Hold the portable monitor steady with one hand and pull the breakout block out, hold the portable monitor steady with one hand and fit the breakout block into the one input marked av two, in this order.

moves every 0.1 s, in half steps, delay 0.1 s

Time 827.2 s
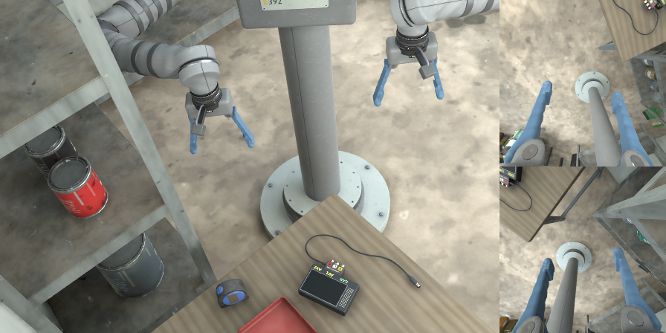C551 R437760474500600500400500500124e370708523 L547749486500600500400500500124e621702520

hold
L493504490498502501500
L481512470494506502500
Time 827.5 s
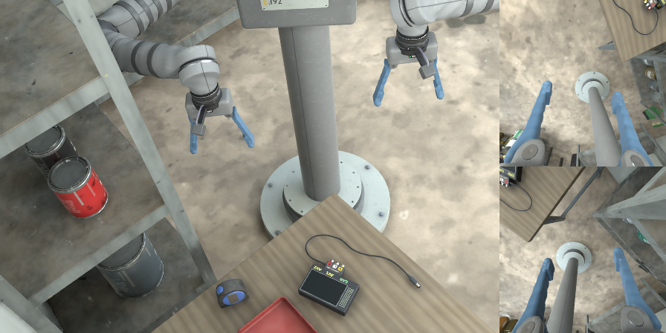C551 R437760474500600500400500500124e370708523 L547749486500600500400500500124e621702520

L466524445488510503500
L449534421485514504500
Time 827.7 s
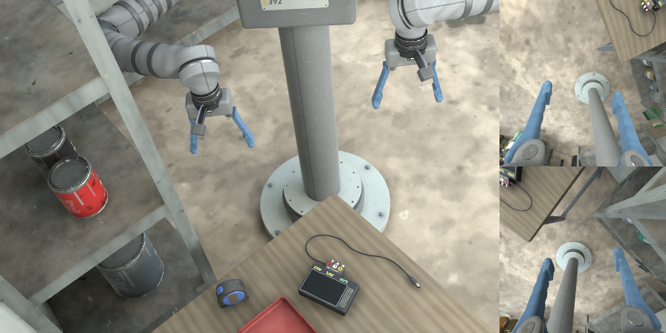C551 R437760474500600500400500500124e370708523 L546750483500600498400500501124e620702519

L438540405481518505500
L431544395477520506500
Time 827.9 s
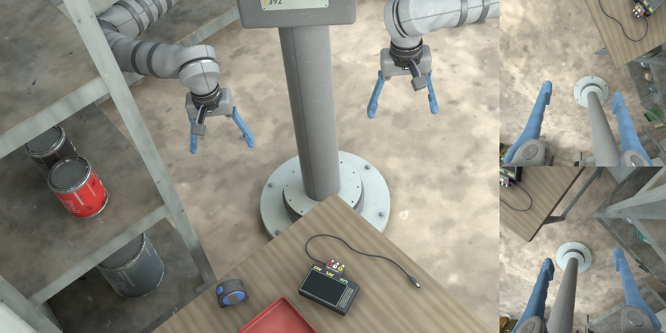C551 R437760474500600500400500500124e370708523 L542753476498600494400499505124e618703516

L430546389475520507500
L429546387475520509500
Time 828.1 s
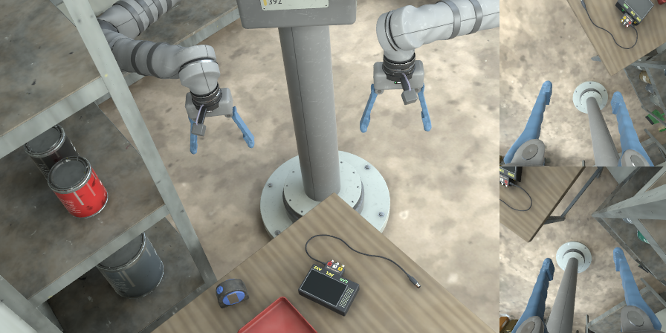C551 R437760474500600500400500500124e370708523 L536756468497599489401498511124e614705511

L427548387475520509500
L427550387474520509500
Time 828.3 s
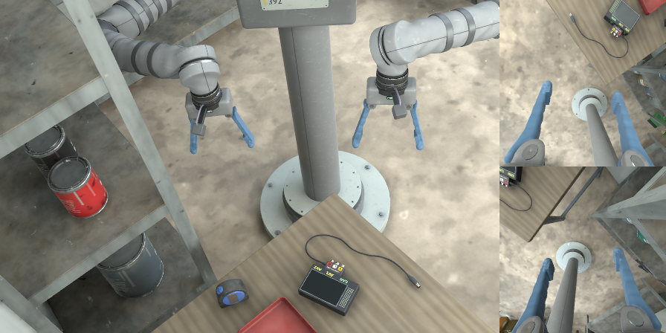C551 R437760474500600500400500500124e370708523 L531760459494598483401497517124e610707508

L428552389473520507500
L430554389473522507500
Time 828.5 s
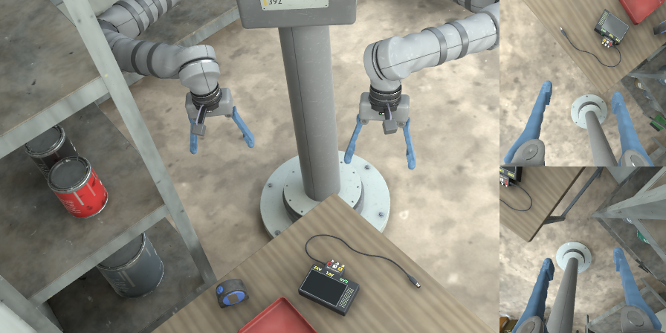C551 R437760474500600500400500500124e370708523 L525764450491597477403496522124e606710504

L430558391473522507500e450536470
L431560393473522507500e451538472
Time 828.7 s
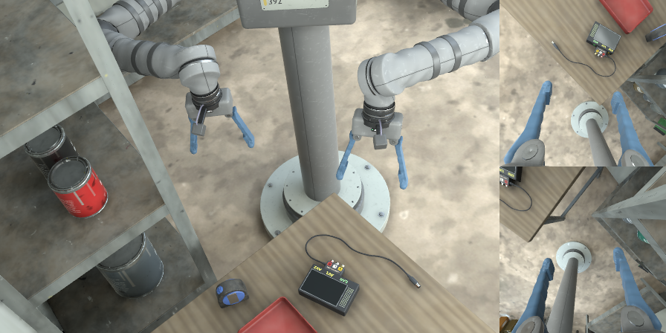C551 R437760474500600500400500500124e370708523 L520768441488595471404496528124e601713501

L431566395475520509500e449532473
L434568396477518508500e445532474
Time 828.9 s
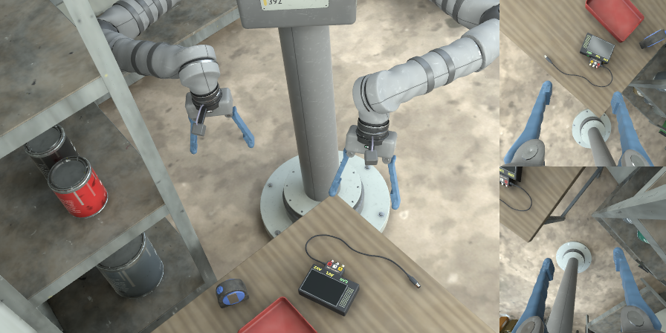C551 R437760474500600500400500500124e370708523 L514773432484593466406497534124e597716498

L434572398477518508500e441534475
L435576402477518506500e437532476
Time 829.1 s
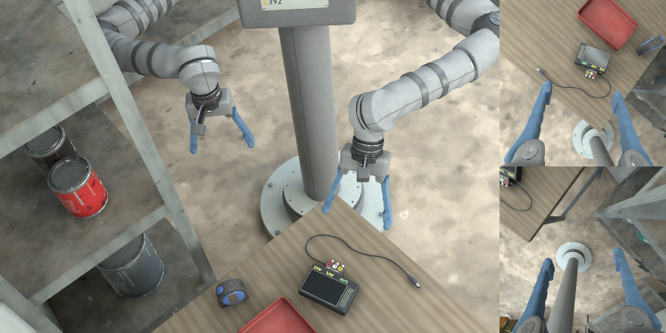C551 R437760474500600500400500500124e370708523 L509779424481590462408497539124e592718496

L438576405477516506500e434538479
L442578410479516506500e433544481
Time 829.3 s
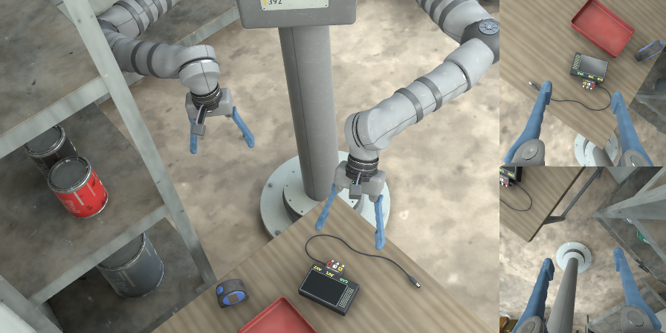C551 R437760474500600500400500500124e370708523 L504785416477588458410498544124e587721494

L449568423481514505500e437534484
L460556438485510506500e449526489
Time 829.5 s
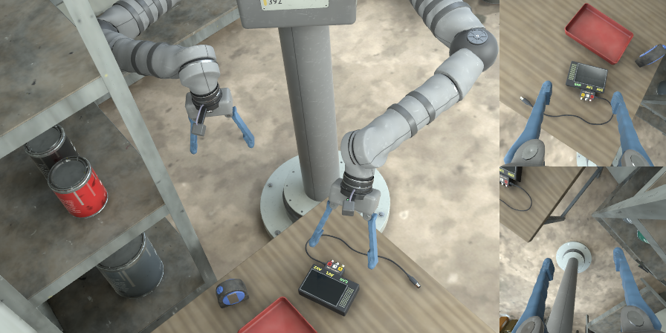C551 R437760474500600500400500500124e370708523 L500791409474585455412499548124e581724492

L474536459489506505500
L487520477492504502500
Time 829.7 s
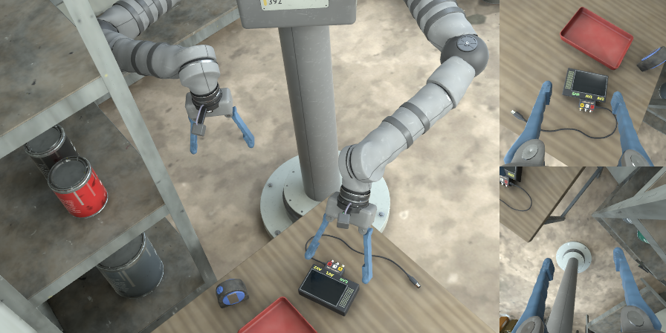C551 R437760474500600500400500500124e370708523 L496795404472583452414500550124e577726490

L495508489496502501500
hold
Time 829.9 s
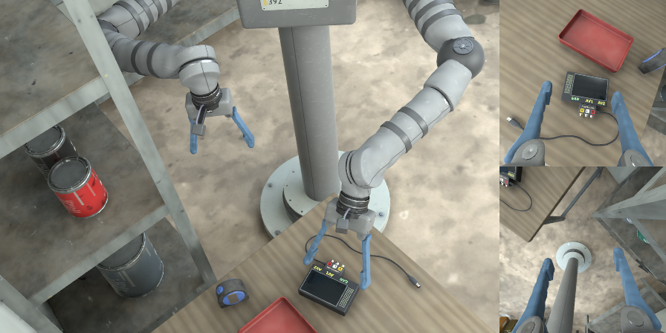C551 R437760474500600500400500500124e370708523 L496797402471582451414500551124e575727490

hold
hold
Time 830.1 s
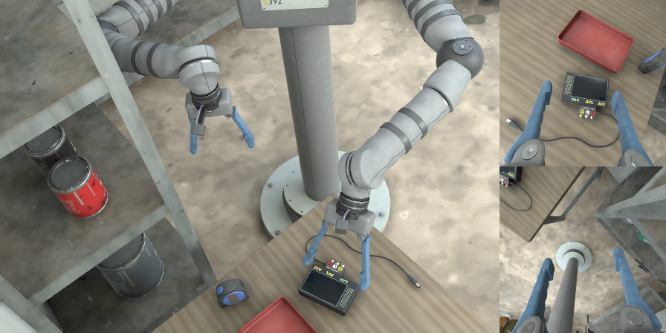C551 R437760474500600500400500500124e370708523 L495797402471582451414500552124e574727490

L493514504
L487528506500502500500
L483538505
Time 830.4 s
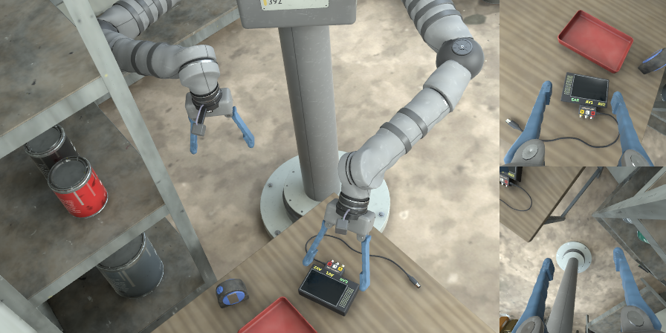C551 R437760474500600500400500500124e370708523 L495797402470582451414500551124e574727490

L484540500
L486538494
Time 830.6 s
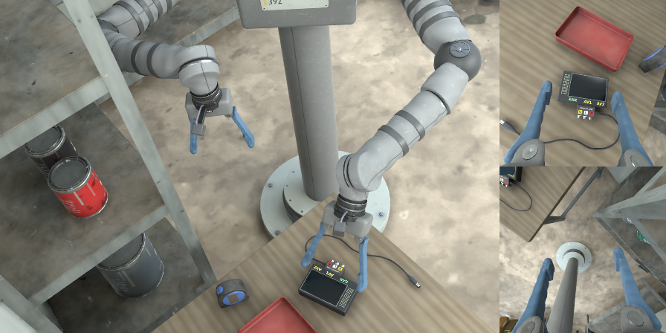C551 R437760474500600500400500500124e370708523 L494800402470582451415500552124e573729490

L487536489
L487530485
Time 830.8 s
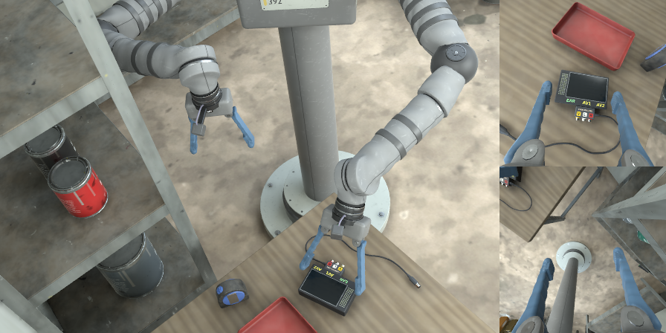C551 R437760474500600500400500500124e370708523 L493804402470582451415500552124e571731490

L489526484
L493520490
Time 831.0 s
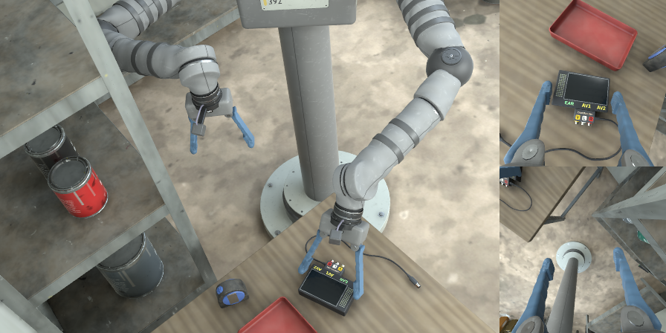C551 R437760474500600500400500500124e370708523 L492806401470582451415500552124e569732490

L496512493
hold
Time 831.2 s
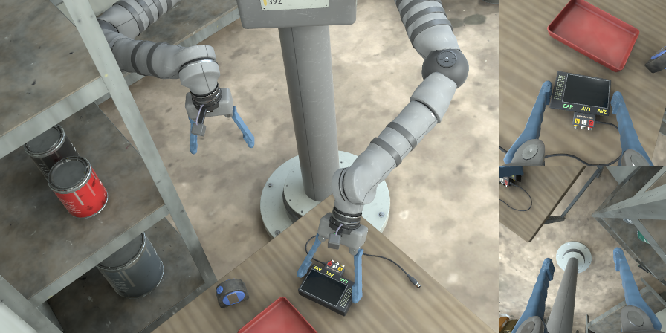C551 R437760474500600500400500500124e370708523 L491808400470582451415500552124e567733490

hold
hold
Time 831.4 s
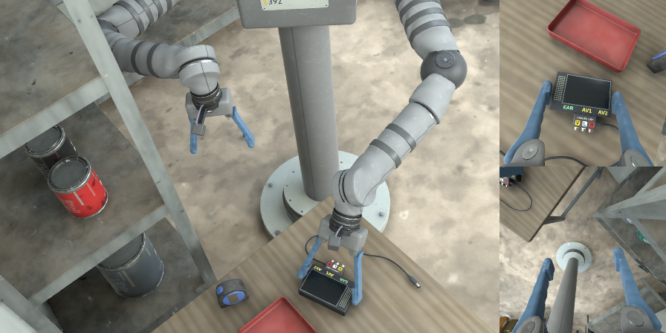C551 R437760474500600500400500500124e370708523 L491809399470582451415500552124e566734490

L500500500500500500486
hold
hold
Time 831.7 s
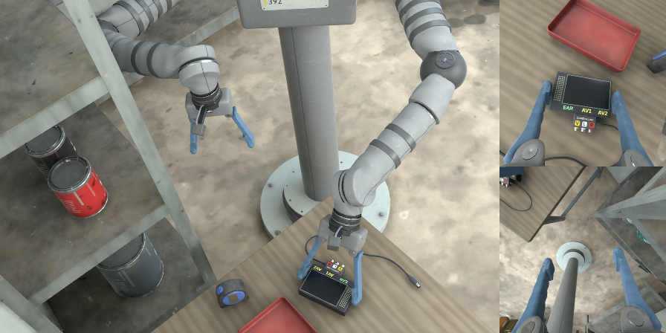C551 R437760474500600500400500500124e370708523 L491809399470582451415500552124e566734490

hold
hold
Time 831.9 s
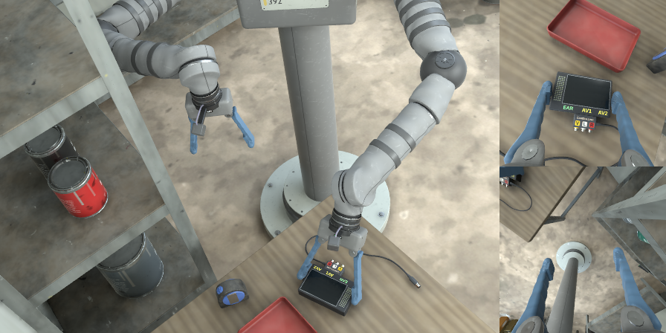C551 R437760474500600500400500500124e370708523 L491809399470582451415500552123e566734490

hold
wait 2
L500500521500492500500
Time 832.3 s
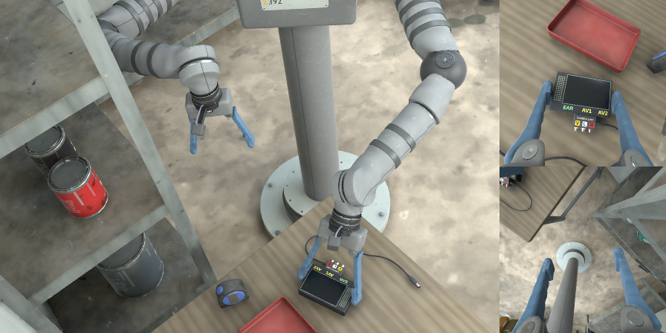C551 R437760474500600500400500500124e370708523 L491809399470582451415500552122e566734490

L502500543500484500500
L503500563500478500500e534480503
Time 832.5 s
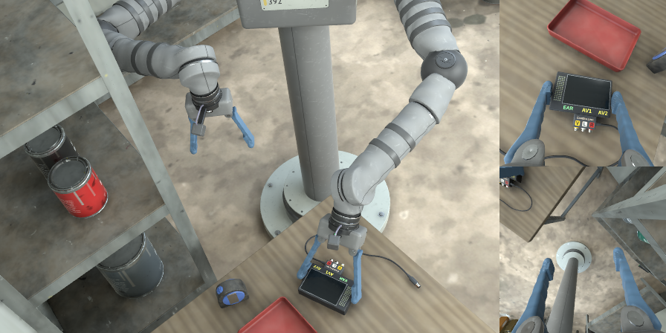C551 R437760474500600500400500500124e370708523 L491809401471582450414500551122e566734490

L504500574500474500500e534480501
L504502580500472500500
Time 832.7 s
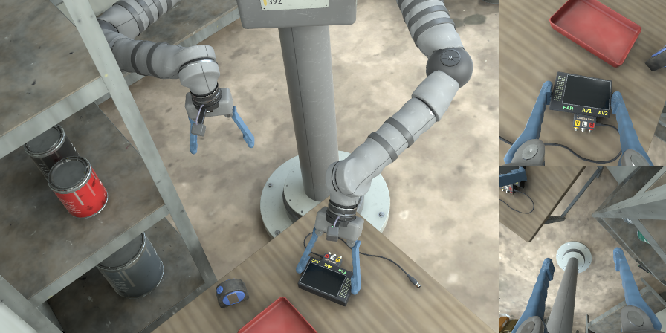C551 R437760474500600500400500500124e370708523 L491809406474582448411500545122e569733490

L504502582500470500500
L502502582500470500500
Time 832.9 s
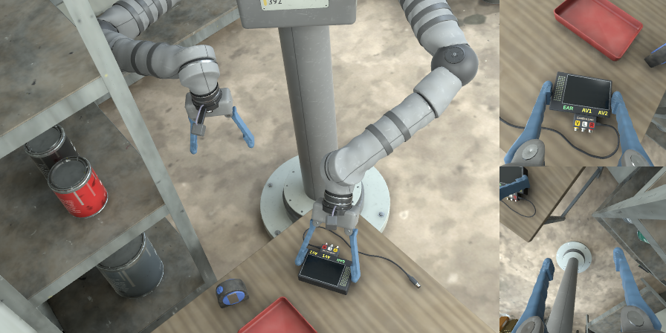C551 R437760474500600500400500500124e370708523 L491809413478582446407500538122e572731490

L502502582502470499500
L502502576502472499500
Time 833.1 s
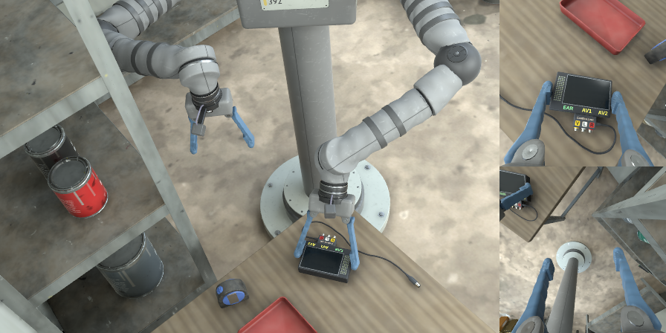C551 R437760474500600500400500500124e370708523 L491809419483581445405500530122e574731491

L503502563502476499500e497490497
L502502543e495488497
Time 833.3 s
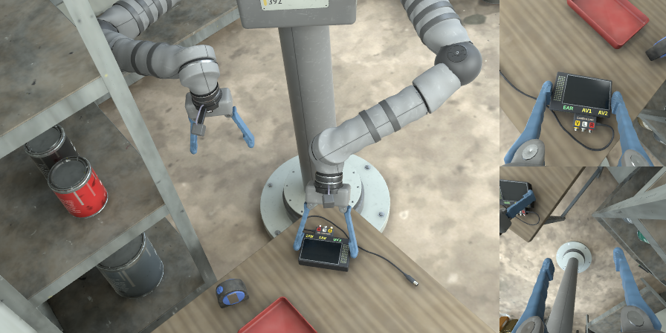C551 R437760474500600500400500500124e370708523 L491809425487582444403500522122e574731491

hold
hold
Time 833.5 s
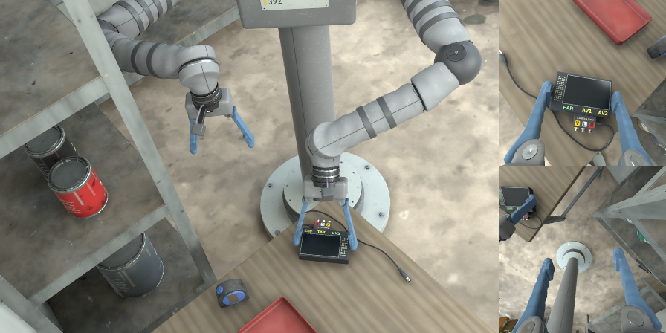C551 R437760474500600500400500500124e370708523 L491809429490582443402500518122e574730490

hold
hold
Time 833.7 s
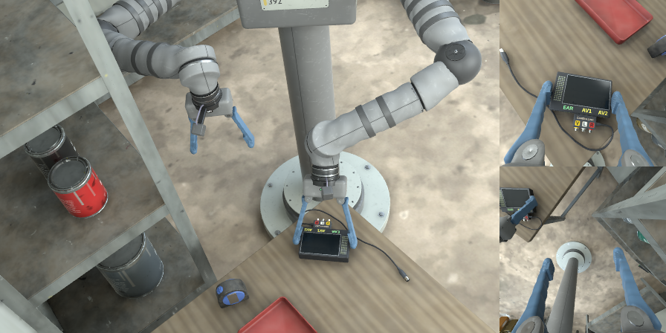C551 R437760474500600500400500500124e370708523 L491809429490582443402500518122e573729490

hold
L501502502500500500510
hold
L503490503
L505468509
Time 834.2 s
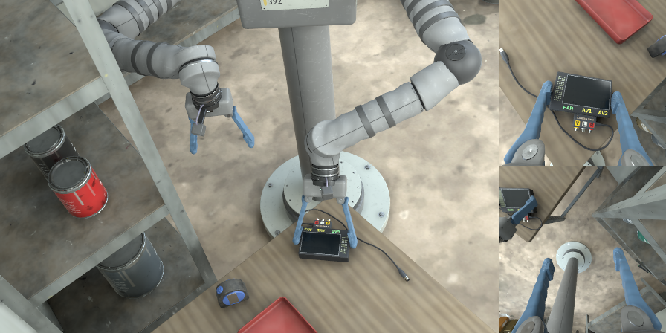C551 R437760474500600500400500500124e370708523 L491809429490582443402500518122e573729490

R504502499 L507454509503496503500
R511506495 L510456507510488507500
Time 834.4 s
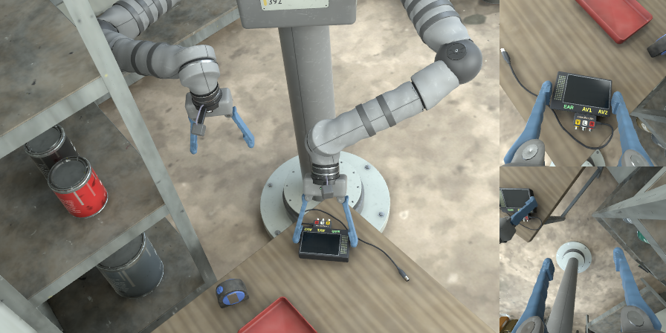C551 R437760474500600500400500500124e370708523 L492807430490582444402500518124e574728490

R520510490502502499494 L513468503520480513497
R530514488504502499500 L515476500528474517500
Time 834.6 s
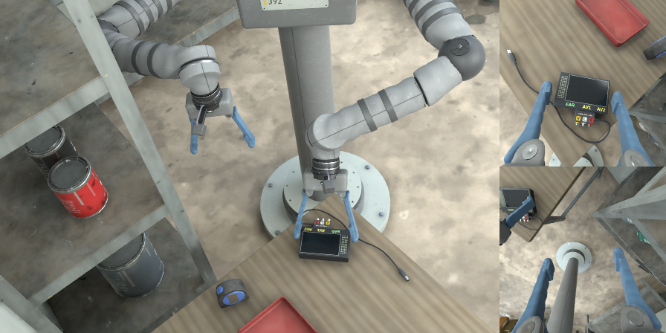C551 R437760474500600500400500500124e371708523 L492803431490583445401498515124e575726490

R537518484504504499489 L518482499531470521495
R545524481504504501500 L518484497531468521500
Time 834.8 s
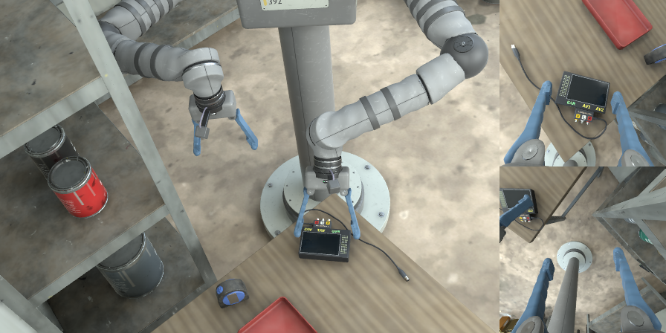C551 R439761473500600501400500500124e372709521 L493801431490586450401493509124e577725490

R552528477506504500484 L518486497533468522497
R556528476506506500500 L518488497533468522500
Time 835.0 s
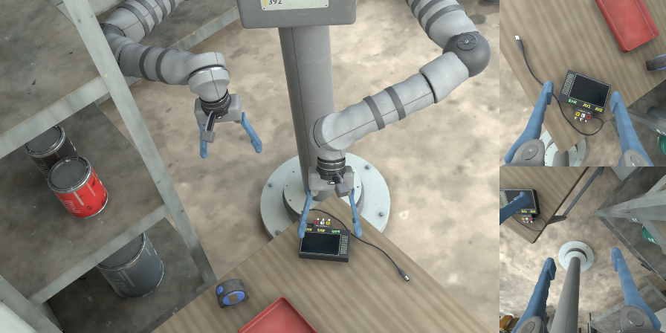C551 R443763472500600502400500502114e375709519 L495800431489589456401487499119e578725491

R559528473506506498495 L520488497533468522500
R560530475506506498500e557522466 L520488497531468522500
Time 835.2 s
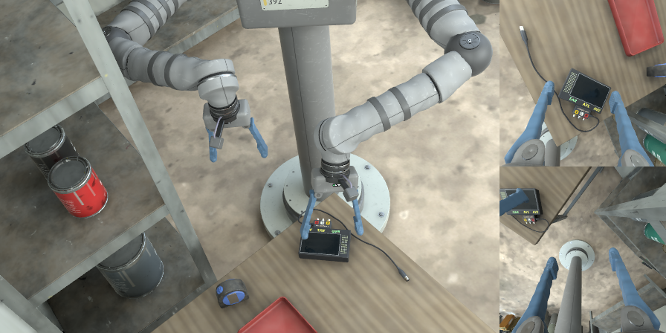C551 R447765470500600504400500503108e380710516 L496799430487592463402481488116e579725491

R560532475506504498494 L520488497531468522496
R560532475506504498500 L520490497533468522500
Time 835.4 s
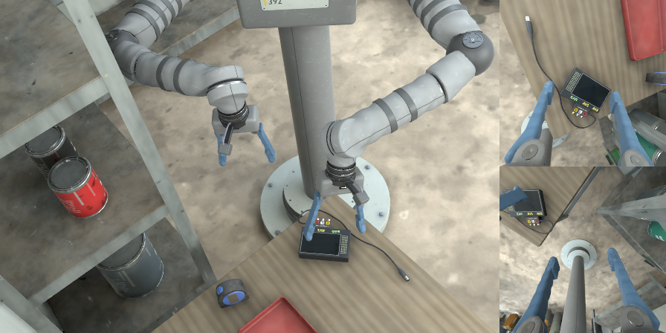C551 R452767468500600506400500505103e385711513 L498798430484594470405477478116e580725491

R559532473504504499495 L520492497533468522500
R558532476504506499500 L519494495533468522500
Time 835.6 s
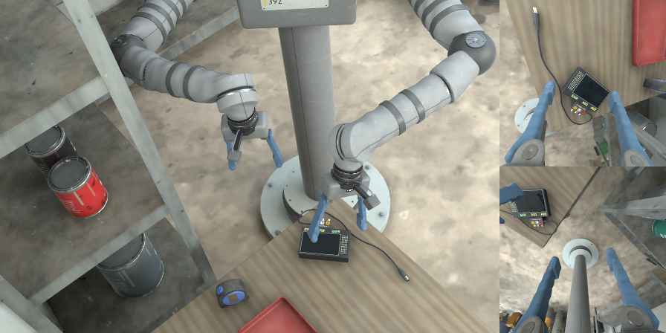C551 R457770466501600508400500506097e390713511 L500797430480595477409473467112e581726492

R558534476506506498494 L519494495533468520497
R556536476506506498500 L517496495531468521500
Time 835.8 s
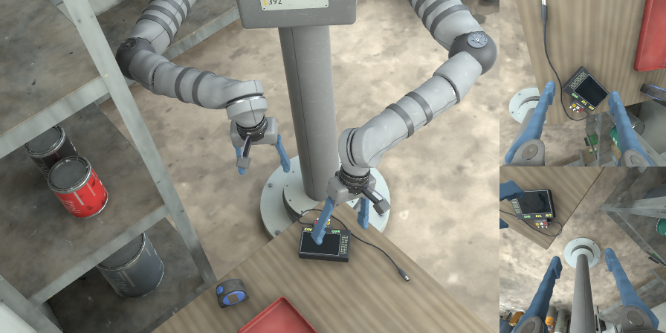C551 R461773464501600510400500507092e395714508 L501797430476596484414471457112e582727492

R555538474506506498495 L517496495531466522500
R556538476506504498500 L517500495531466522500
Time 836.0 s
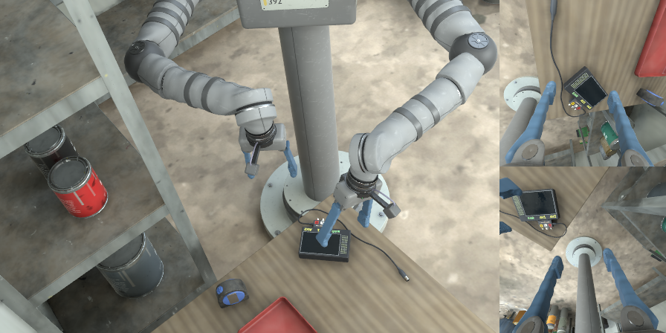C551 R466775462502599512400500509086e400716507 L503796429472595490420471447109e582727493

R556540476504504499495 L517500495533466522497
R554542477504506499500 L517502495533468522500
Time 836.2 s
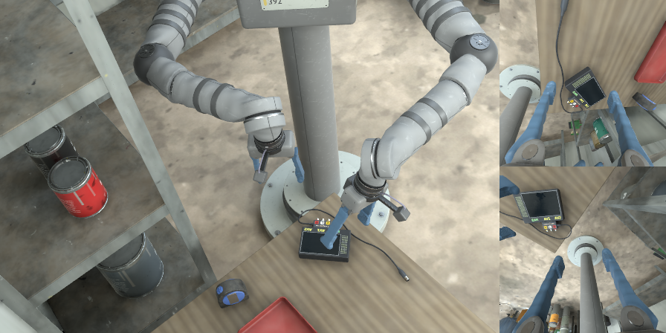C551 R470779460502599514401501510081e405717505 L504796429466594495428471437109e583729493

R552542477504506501494 L517502495533468522500
R550544478506506500500 L517504495531468522500
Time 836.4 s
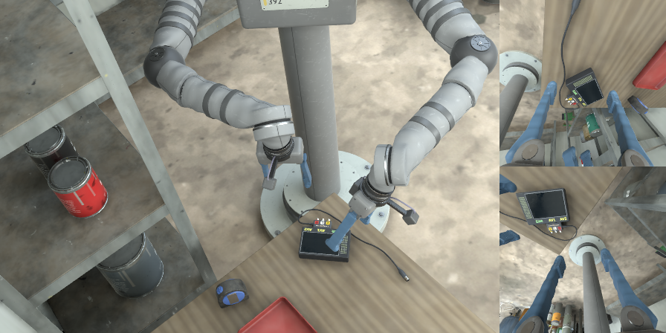C551 R475782458502599515401501512076e411719504 L505796429461592500436473428106e583730494

R550546478506504498495 L517504495531468521497
R548546478504504499500 L517506495531468521500
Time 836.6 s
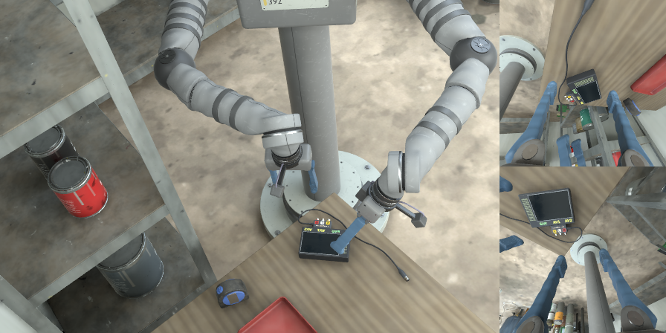C551 R479785456502598517401500513070e417721503 L507796428455589505444476420106e583732494

R547546481504504499496 L517506493531468522500
R545546481504504499500 L517508493531468522500
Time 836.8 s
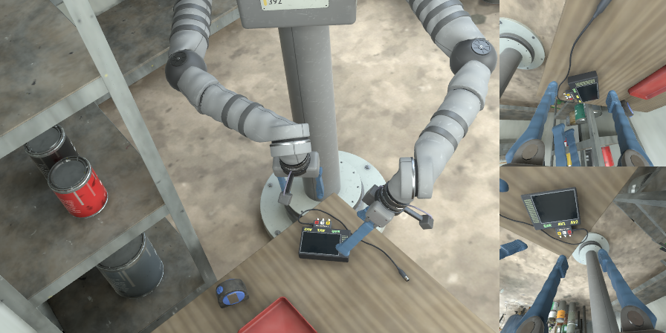C551 R483789455503598519401500515065e423723503 L508797428449586508453480414103e583734495

R539542483504504499497 L517508495531468522500
R534536487502504499500 L517506493531468521500
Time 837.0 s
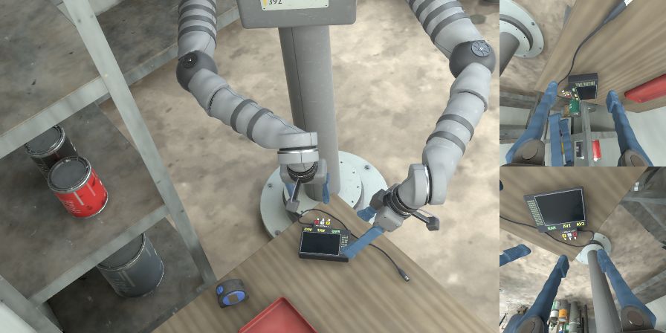C551 R486793453503598520401500516061e429725503 L510797427443581510462485409103e583735495

R526530489 L515506494528472517497
R521522492500502500500 L513504494523478514500
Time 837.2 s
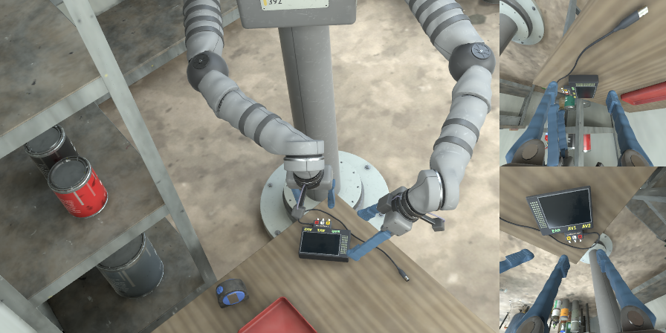C551 R489796452504598522401500517058e435726503 L511798427437577512471491405103e583737496

R513514494500502500500 L508504498515484510500
R507508496
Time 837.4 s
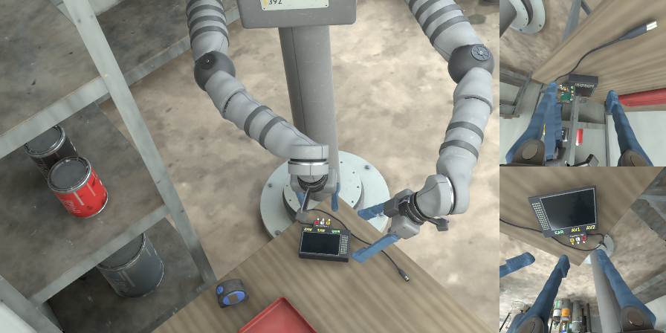C551 R491798451504597522402500517058e438727504 L512798427433573513478497402101e583739496

hold
hold
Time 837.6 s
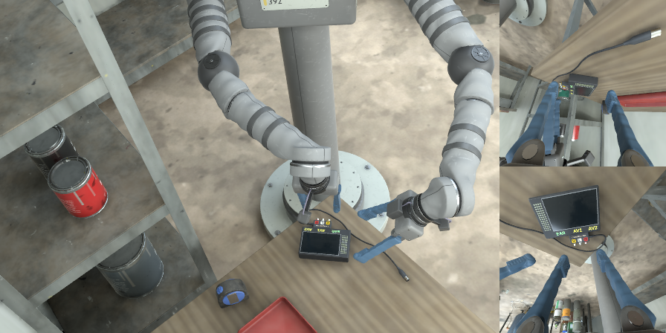C551 R492799451504597522402500518058e440727504 L513798426431571513482500402100e583740497

hold
hold
